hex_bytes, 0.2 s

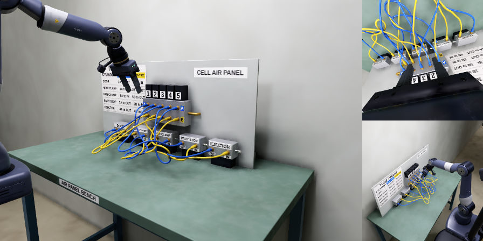R -196 86 1088, 27 89 37, -80 0 60, 52. Base. Camera 390, 0 20 98, 100 1 0

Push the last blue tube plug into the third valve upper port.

9D08B670C8028108012AA800800800
